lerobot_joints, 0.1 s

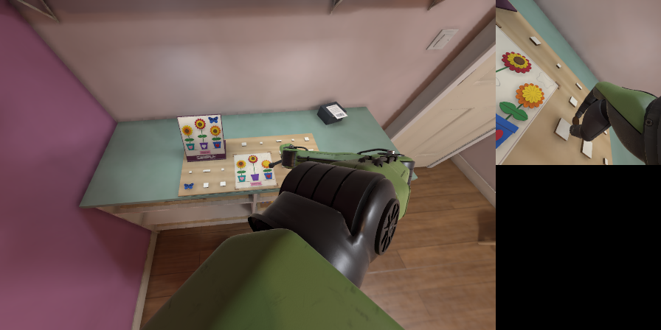R joints -35 56 103 -59 76, 290 -533 55, -13 -25 -96, 74 -67 7, 7, tips 15 31 124, 15 62 125, 7 44 67, -10 41 60. Torso joints 814. Base. Head -46 57. Camera 98 -51 756, 37 -39 -84, -72 -69 0
{"j1.pos": -35.1, "j2.pos": 56.5, "j3.pos": 102.7, "j4.pos": -58.9, "j5.pos": 75.5, "grip.pos": 8, "thumb_x.pos": 15.4, "thumb_y.pos": 30.7, "thumb_z.pos": 124.2, "index_x.pos": 15.3, "index_y.pos": 61.8, "index_z.pos": 125.2, "middle_x.pos": 6.8, "middle_y.pos": 44.2, "middle_z.pos": 67.3, "ring_x.pos": -9.9, "ring_y.pos": 41.1, "ring_z.pos": 60.3, "t1.pos": 814.4, "forward.pos": 0.0, "left.pos": 0.0, "turn_left.pos": 0.0, "pan.pos": -46.3, "tilt.pos": 57.5}

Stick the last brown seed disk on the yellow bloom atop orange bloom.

{"j1.pos": -27.9, "j2.pos": 49.9, "j3.pos": 103.9, "j4.pos": -61.2, "j5.pos": 70.5, "grip.pos": 0, "thumb_x.pos": 15.4, "thumb_y.pos": 34.7, "thumb_z.pos": 123.2, "index_x.pos": 15.7, "index_y.pos": 57.0, "index_z.pos": 123.8, "middle_x.pos": 6.8, "middle_y.pos": 44.2, "middle_z.pos": 68.3, "ring_x.pos": -9.9, "ring_y.pos": 41.1, "ring_z.pos": 60.4, "t1.pos": 814.5, "forward.pos": 0.0, "left.pos": 0.0, "turn_left.pos": 0.0, "pan.pos": -46.2, "tilt.pos": 57.5}
